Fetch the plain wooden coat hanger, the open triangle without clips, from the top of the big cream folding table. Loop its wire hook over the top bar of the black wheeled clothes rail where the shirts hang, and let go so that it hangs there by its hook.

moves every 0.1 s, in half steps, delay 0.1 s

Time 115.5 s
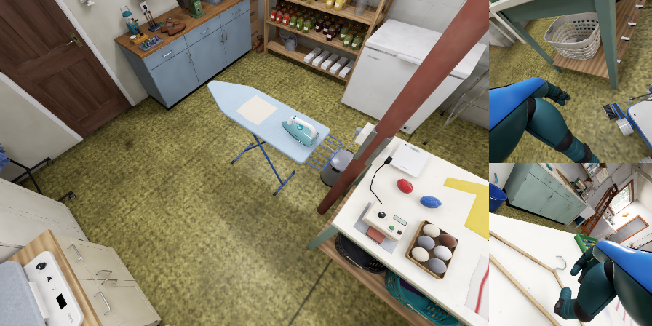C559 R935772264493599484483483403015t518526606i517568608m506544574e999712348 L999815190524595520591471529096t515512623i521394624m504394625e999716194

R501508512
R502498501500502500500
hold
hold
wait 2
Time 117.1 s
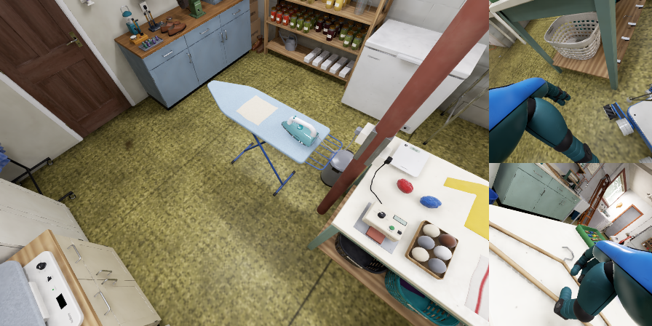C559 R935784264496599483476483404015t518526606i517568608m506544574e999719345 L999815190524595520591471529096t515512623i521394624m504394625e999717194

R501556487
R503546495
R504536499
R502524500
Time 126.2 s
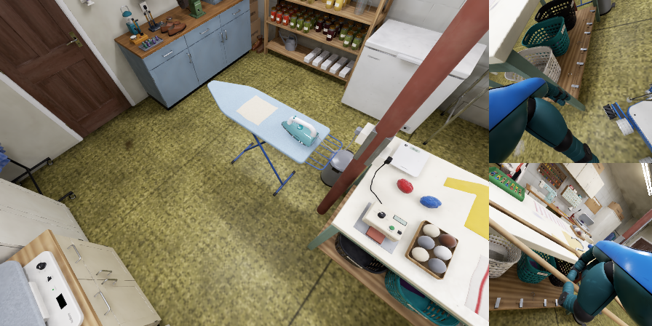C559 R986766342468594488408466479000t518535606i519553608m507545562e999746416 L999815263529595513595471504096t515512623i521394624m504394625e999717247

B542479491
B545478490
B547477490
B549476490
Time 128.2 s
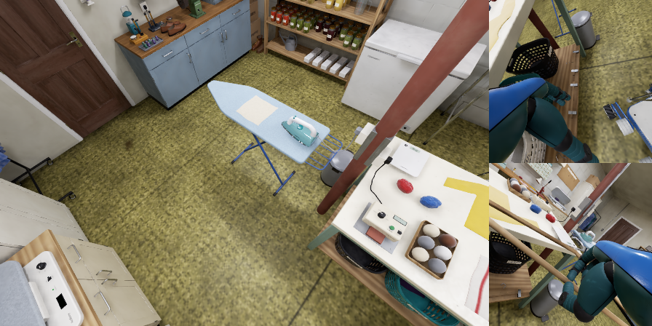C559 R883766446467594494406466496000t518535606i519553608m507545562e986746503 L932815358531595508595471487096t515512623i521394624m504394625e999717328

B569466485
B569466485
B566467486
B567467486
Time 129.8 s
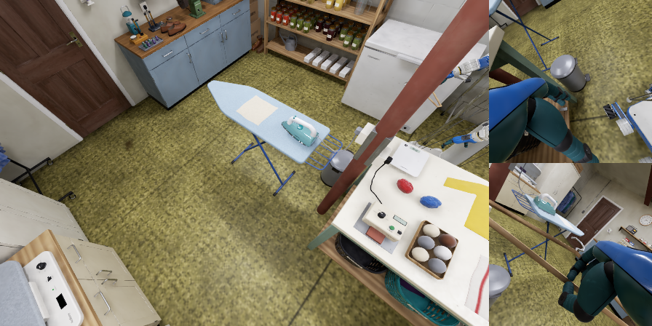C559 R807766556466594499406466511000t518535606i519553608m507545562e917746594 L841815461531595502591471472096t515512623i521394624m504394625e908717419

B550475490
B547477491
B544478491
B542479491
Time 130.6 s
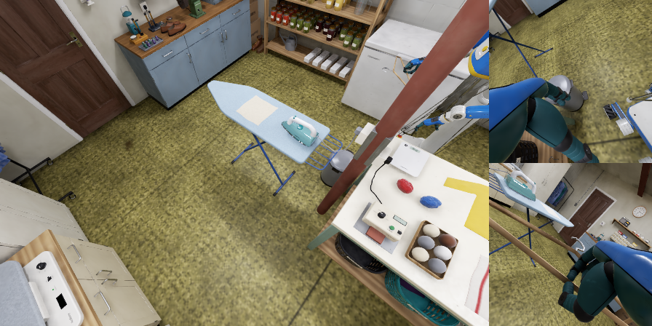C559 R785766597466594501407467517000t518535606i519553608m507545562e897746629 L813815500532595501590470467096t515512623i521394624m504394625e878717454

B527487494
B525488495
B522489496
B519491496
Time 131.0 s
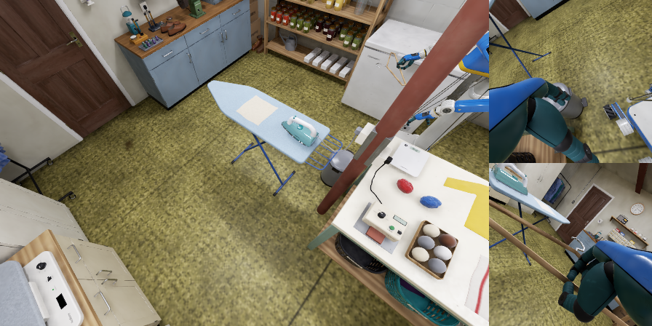C559 R778766610466594501408467518000t518535606i519553608m507545562e891746640 L805815512532595500589470465096t515512623i521394624m504394625e869717466

B516492496
B512494497
B509495498
B507497499
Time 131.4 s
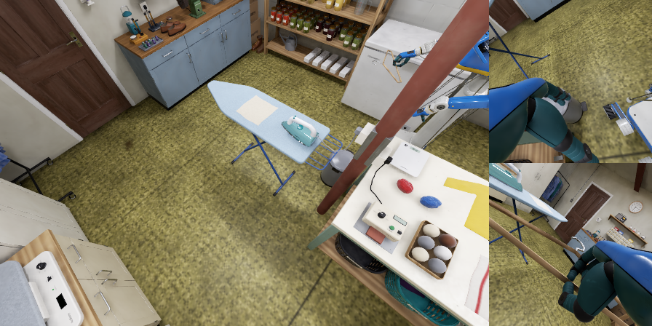C559 R774766618466594502408467519000t518535606i519553608m507545562e888746646 L800815520532595500589470465096t515512623i521394624m504394625e864717472

hold
B502500500
B503500500
B507499500
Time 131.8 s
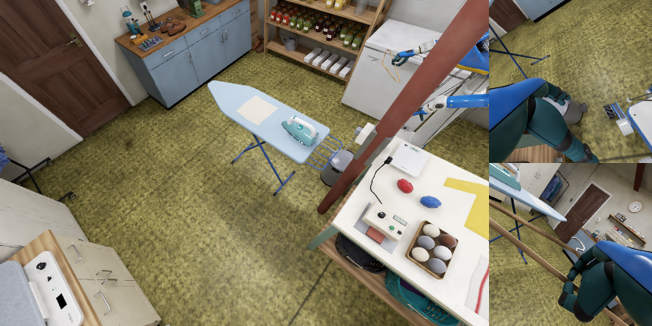C559 R773766620466594502408466519000t518535606i519553608m507545562e887746648 L799814522531595500589470464096t515512623i521394624m504394625e863717474

B510499500
B514499500
B518499500
B521498500
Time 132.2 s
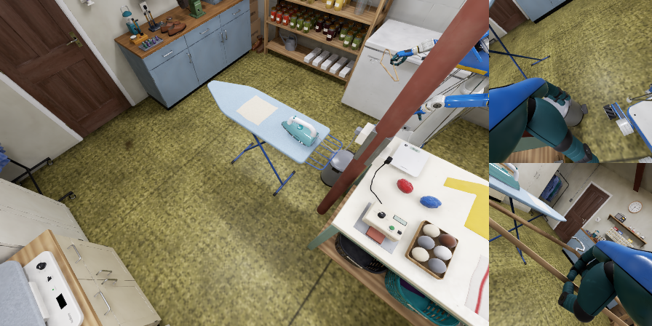C559 R770766622466594502408466519000t518535606i519553608m507545562e883746651 L795815524531595500589471464096t515512623i521394624m504394625e859717477

B525498500
B528497500
B532497500
B535497500
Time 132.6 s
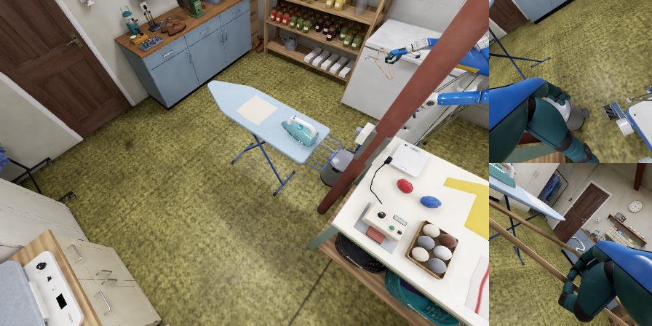C559 R762766628466594502408466519000t518535606i519553608m507545562e875746657 L787815530531595500589471464096t515512623i521394624m504394625e851717483

B538497500
B541496500
B544496500
B547496500
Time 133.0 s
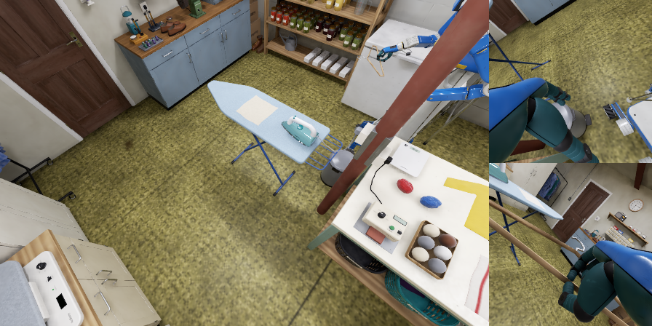C559 R749766638466594502408466519000t518535606i519553608m507545562e862746667 L774815540531595500589471464096t515512623i521394624m504394625e838717493

B550496500
B553496500
B554496500
B558495500
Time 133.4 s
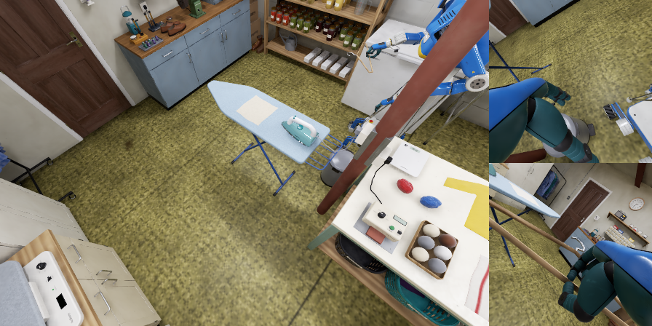C559 R732766651466594502408466519000t518535606i519553608m507545562e845746680 L757815553531595500589471464096t515512623i521394624m504394625e821717506

B559495500
B561495500
B564494500
B566494500
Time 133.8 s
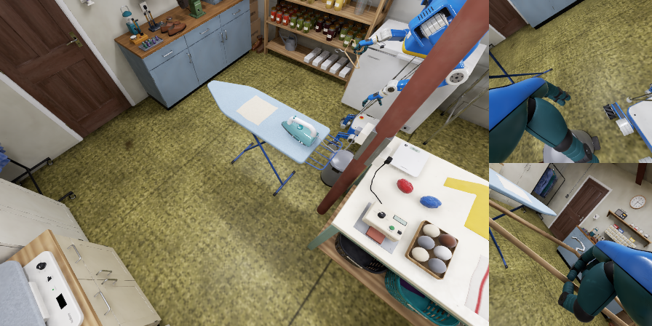C559 R711766667466594502408466519000t518535606i519553608m507545562e824746696 L736815569531595500589471464096t515512623i521394624m504394625e800717522

B567494500
B569494500
B570494500
B573494500
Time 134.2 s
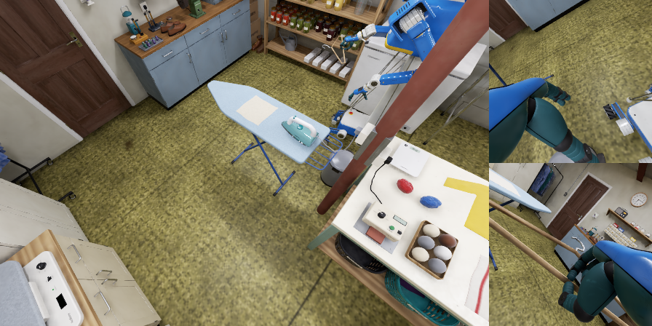C559 R688766685466594502408466519000t518535606i519553608m507545562e801746714 L713815587531595500589470464096t515512623i521394624m504394625e777717540

B574494500
B574494500
B573494500
B575493500
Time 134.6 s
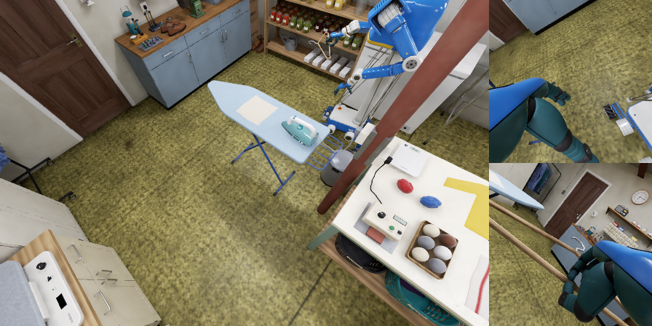C559 R662766705466594502408466519000t518535606i519553608m507545562e775746733 L687815607531595500589471464096t515512623i521394624m504394625e751717559

B575493500
B577493500
B575494500
B575494500
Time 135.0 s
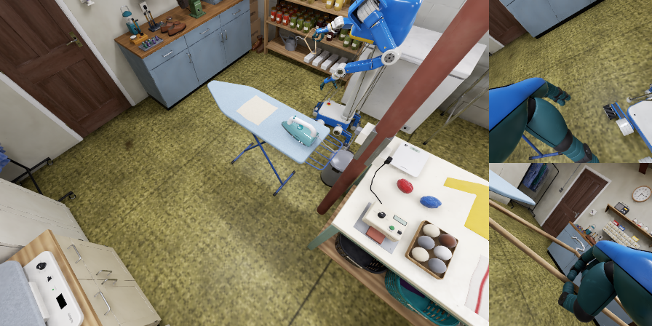C559 R636766725466594502408466519000t518535606i519553608m507545562e749746754 L661815627531595500589471464096t515512623i521394624m504394625e725717579

B576494500
B575493500
B575493500
B573494500
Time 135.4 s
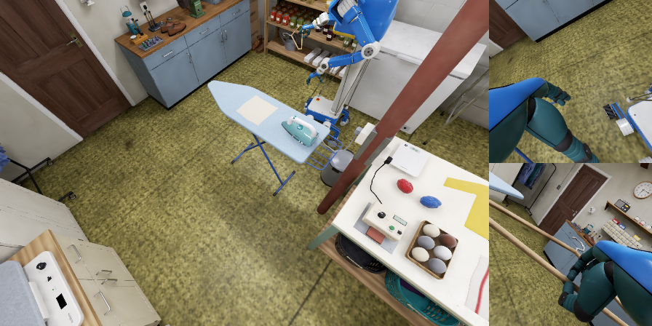C559 R609766745466594502408466519000t518535606i519553608m507545562e723746774 L634815647531595500589471464096t515512623i521394624m504394625e699717600

B572494500
B572494500
B572494500
B570494500
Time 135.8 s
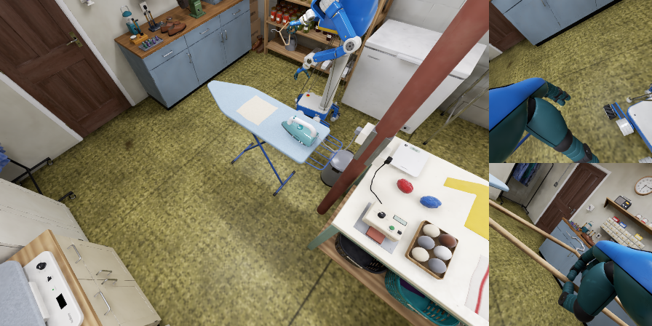C559 R584766764466594502408466519000t518535606i519553608m507545562e697746793 L609815666531595500589471464096t515512623i521394624m504394625e673717619

B568494500
B566494500
B563495500
B563495500
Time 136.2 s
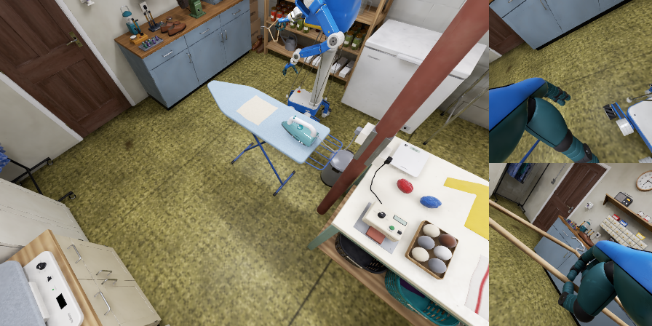C559 R560766783466594502408467519000t518535606i519553608m507545562e674746811 L585815685532595500589470464096t515512623i521394624m504394625e649717637

B560495500
B559495500
B556495500
B553495500
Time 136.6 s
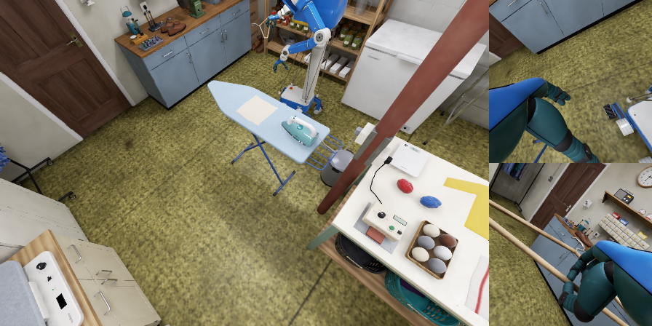C559 R539766799466594502408466519000t518535606i519553608m507545562e652746827 L564815701531595500589471464096t515512623i521394624m504394625e628717653

B550495500
B549496500
B545496500
B542497500
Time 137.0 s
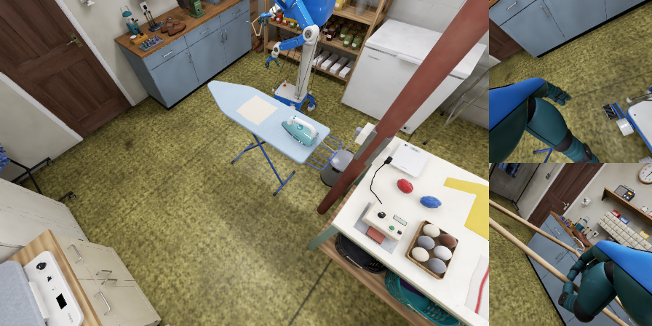C559 R521766813466594502408466519000t518535606i519553608m507545562e634746841 L546815715531595500589470464096t515512623i521394624m504394625e610717667

B539497500
B536497500
Rt501517490i505480483 B533497500
B529497500
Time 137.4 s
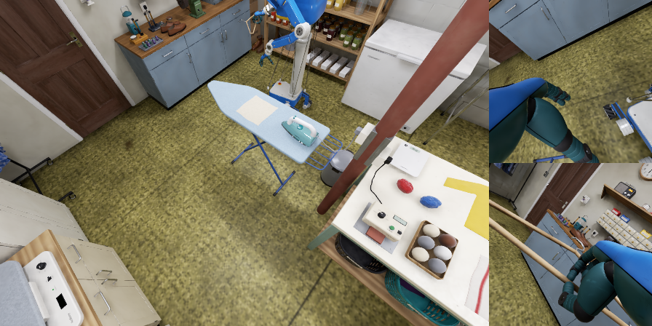C559 R507766823466594502408467519000t518535606i519553608m507545562e621746852 L532815725532595500589470464096t515512623i521394624m504394625e596717678

B526498500
B523498500
B519498500
B516498500
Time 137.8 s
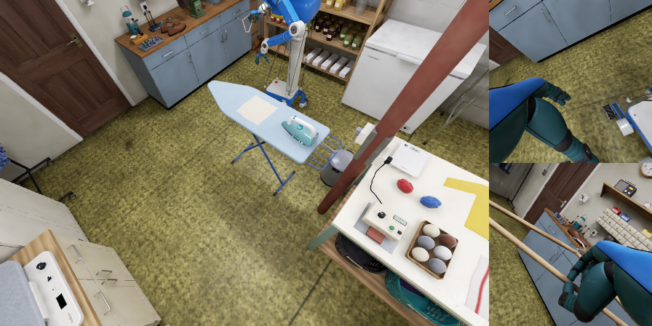C559 R498766830466594502408467519000t517535606i519553608m507545562e611746859 L523815732532595500589470464096t515512623i521394624m504394625e587717685

B512499500
B509500500
B505500500
hold
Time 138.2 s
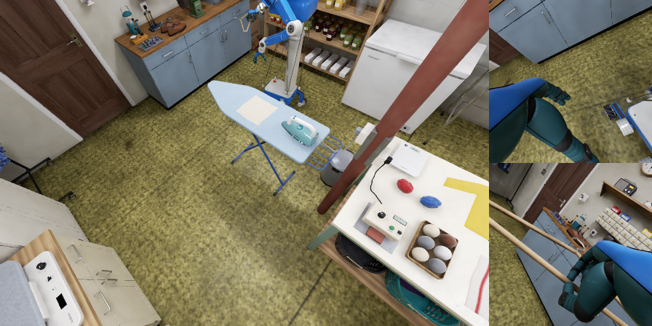C559 R493766834466594502408467519000t517535606i519553608m507545562e607746862 L518815736532595500589470464096t515512623i521394624m504394625e583717688

hold
hold
hold
hold
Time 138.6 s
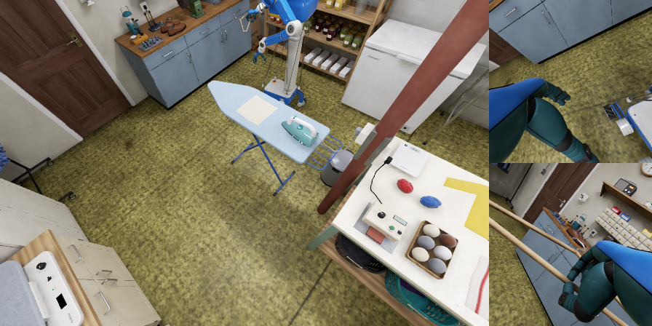C559 R493766834466594502408466519000t517535606i519553608m507545562e606746863 L518815736531595500589471464096t515512623i521394624m504394625e582717689

hold
B502500501
B507500504
B513501509
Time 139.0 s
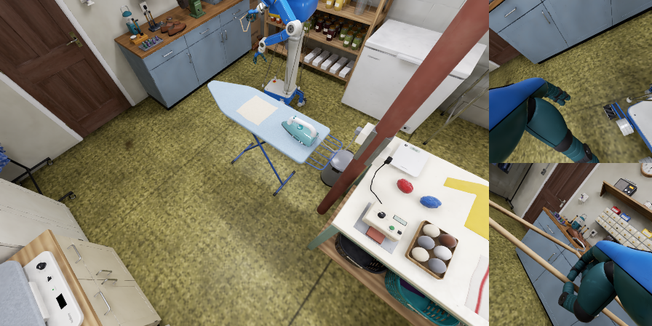C559 R493766834466594502408466519000t517535606i519553608m507545562e606746863 L518815736531595500589471464096t515512623i521394624m504394625e582717689

B519502513
B526502517
B532502521
B537503525
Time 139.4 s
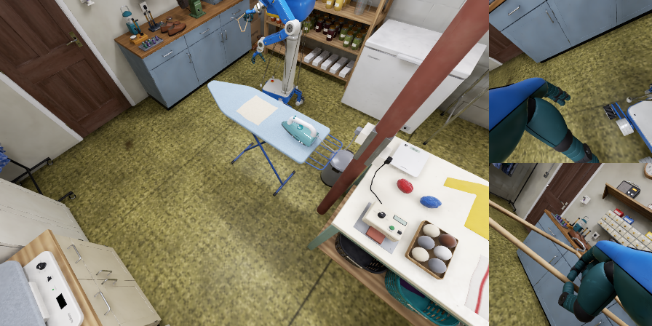C559 R484766834466594501407466516000t517535606i519553608m507545562e596746867 L513814737531595501590471468096t515512623i521394624m504394625e578717692

B542504528
B547505531
B552505535
B556505538
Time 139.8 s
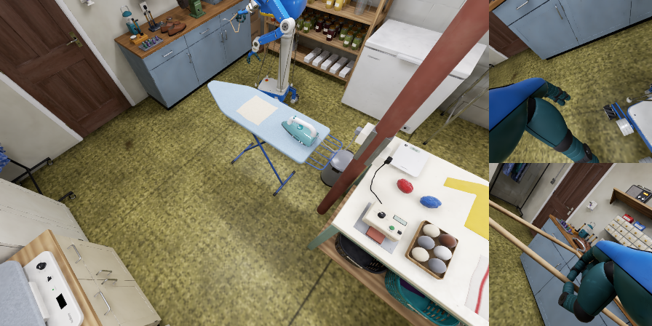C559 R464766834466594498406466508000t517535606i519553608m507545562e572746876 L500814740531595504592471475096t515512623i521394624m504394625e569717701

B561506540
B563507542
B565507544
B568507545
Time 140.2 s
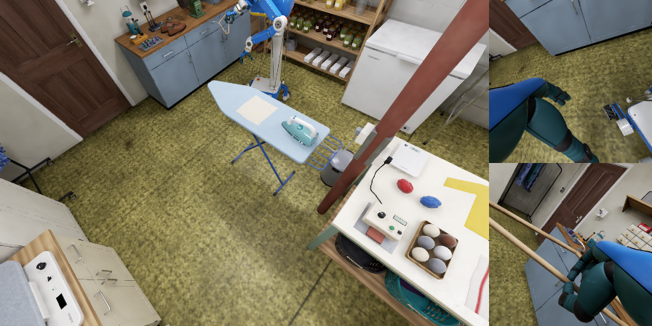C559 R434766831467594494406466497000t517535606i519553608m507545562e537746886 L482814742530595507595471487096t515512623i521394624m504394625e555717711

B570508547
B572508548
B572508548
B572508548
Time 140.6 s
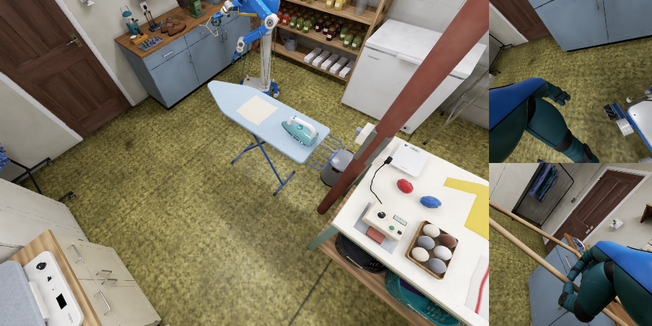C559 R400766822468594489407466483000t517535606i519553608m507545562e494746891 L460814741529595511596471500096t515512623i521394624m504394625e537717721

B572508548
B573508549
B569507547
B569507546
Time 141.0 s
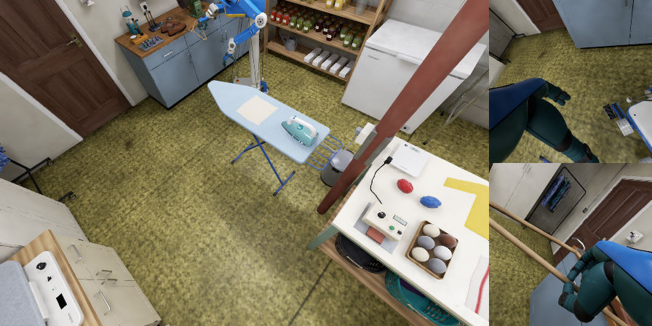C559 R366766809470594484411466470000t517535606i519553608m507545562e449746890 L438814737527595516594471514096t515512623i521394624m504394625e517717728

B567507545
B563507543
B560506540
B557506538
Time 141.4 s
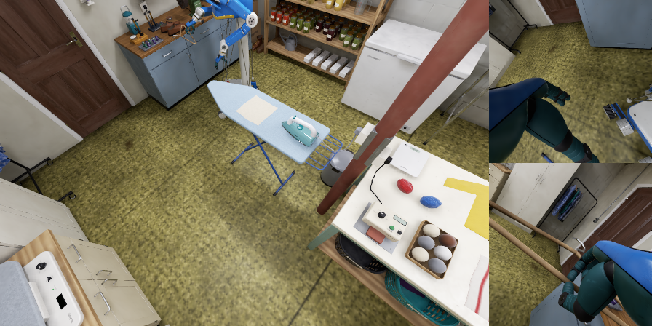C559 R337766792472594480416467458000t517535606i519553608m507545562e409746884 L418814730525595519592470527096t515512623i521394624m504394625e498717733

B553505535
B548504532
B542504529
B537504525
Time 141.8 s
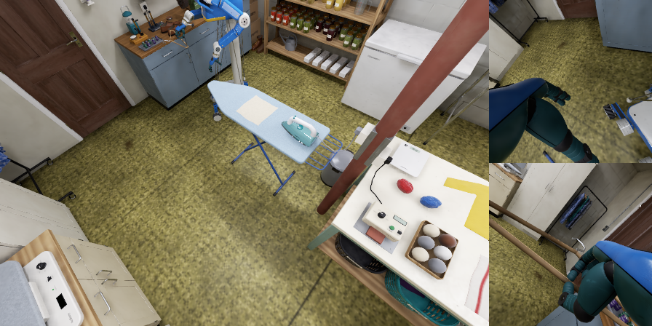C559 R316766775475594478421467449000t517535606i519553608m507545562e377746875 L403815723523595522588470537096t515512623i521394624m504394625e482717734

B531503520
B526502517
B519501513
B513501509
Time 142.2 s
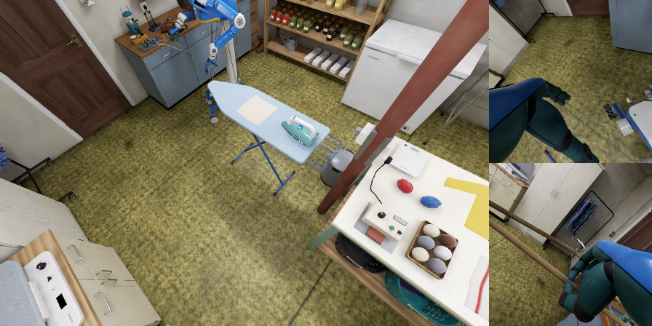C559 R304766764476594476424467444000t517535606i519553608m507545562e359746868 L394815718521595523586470542096t515512623i521394624m504394625e473717734

B507500505
B503501501
B504503500
B509506500
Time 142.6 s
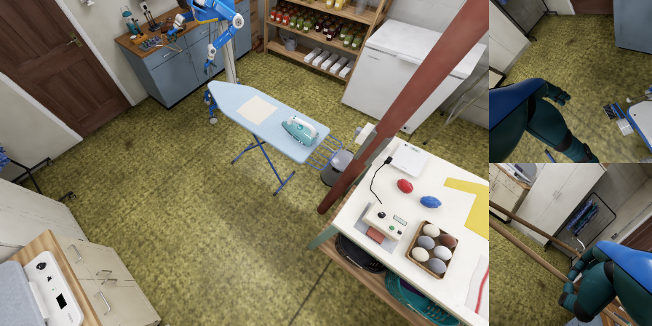C559 R301766761477594476425467443000t517535606i519553608m507545562e354746866 L392815716521595524585470544096t515512623i521394624m504394625e470717734

B515508500
B520511499
B525514499
B530517500
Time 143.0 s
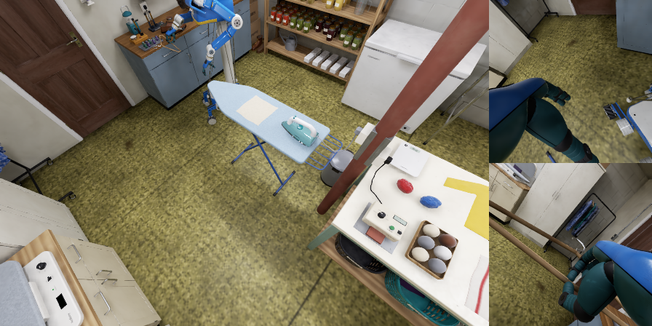C559 R297766757476594475425466443000t517535606i519553608m507545562e349746861 L388814712520595523585471544096t515512623i521394624m504394625e465717729

B535520500
B538522499
Rt500517490i505480482 B542524499
B547526499
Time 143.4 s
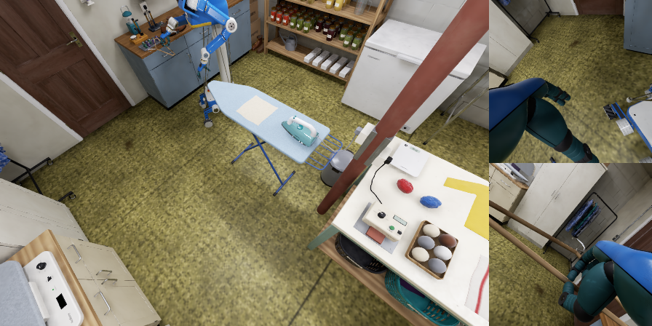C559 R285766744476594475425466443000t517535606i519553608m507545562e338746849 L376814699521595523585471544096t515512623i521394624m504394625e454717716

B550528499
B553530499
B556532499
B558533499
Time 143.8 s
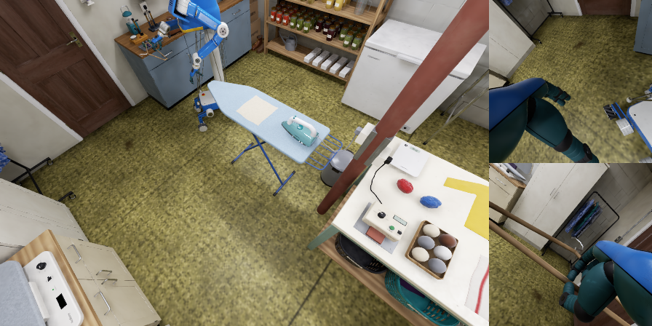C559 R268766727476594475425466443000t517535606i519553608m507545562e321746831 L358814682521595523585471543096t515512623i521394624m504394625e436717698

B560534499
B563535499
B562535499
B563536499
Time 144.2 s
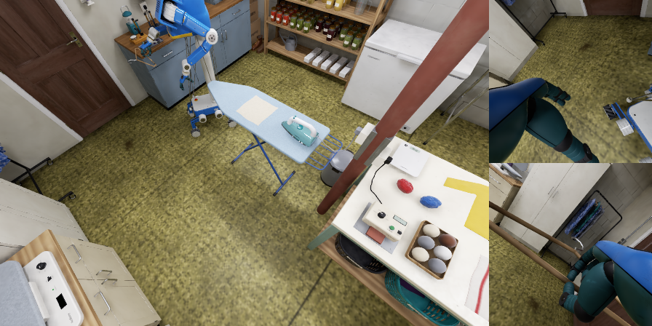C559 R247766705476594476425466443000t517535606i519553608m507545562e300746809 L337814660521595523585471543096t515512623i521394624m504394625e415717677

B564536499
B565537499
B563536499
B563536499
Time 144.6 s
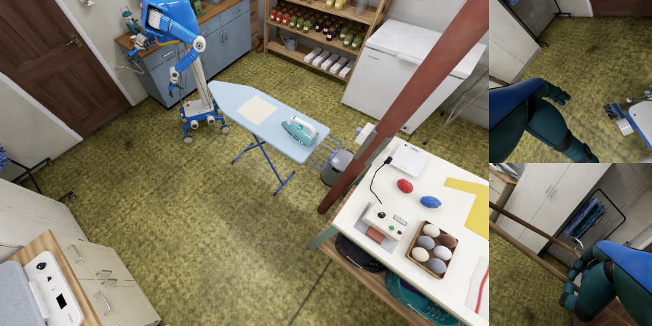C559 R224766683476594476424466444000t517535606i519553608m507545562e278746787 L315815637521595523585471543096t515512623i521394624m504394625e393717653

B561534499
B560534499
B557532499
B554531500
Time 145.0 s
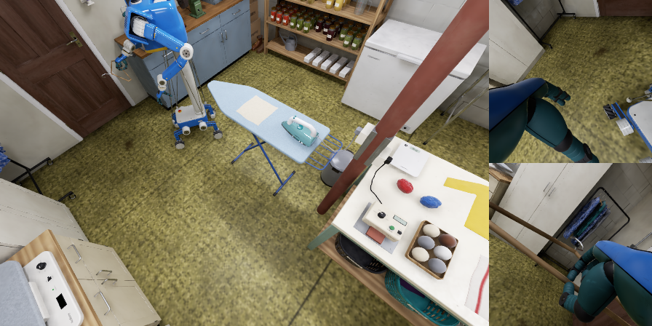C559 R203766660476594476424467444000t517535606i519553608m507545562e256746765 L293815614521595523586470543096t515512623i521394624m504394625e371717631

B551529500
B548527499
B545525499
B541523499
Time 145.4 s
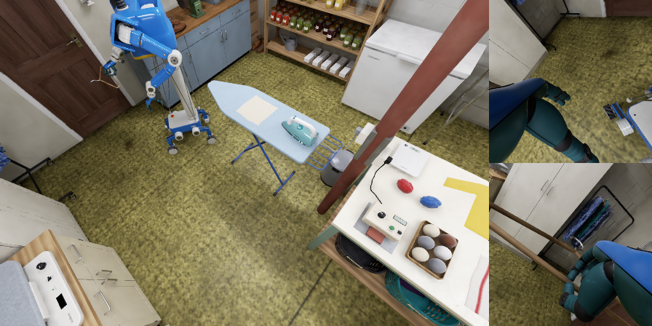C559 R184766642476594476424467444000t517535606i519553608m507545562e238746746 L274815596521595524586470542096t515512623i521394624m504394625e352717612

B537521499
B532518500
B527515500
B523513500
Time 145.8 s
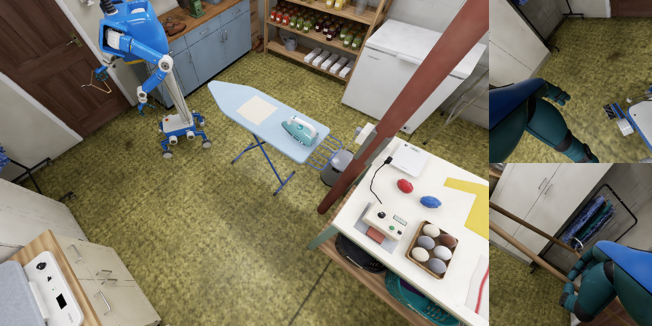C559 R170766628476594476424467444000t517535606i519553608m507545562e225746733 L260815582521595523586470542096t515512623i521394624m504394625e339717599

B518511500
B513507500
B508504499
hold
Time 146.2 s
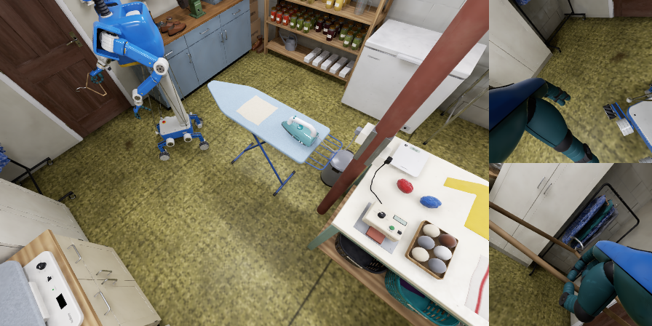C559 R164766622476594476424467444000t517535606i519553608m507545562e218746726 L254815575521595523586470542096t515512623i521394624m504394625e332717592

B503498501
B508494503
B515490505
B521487507
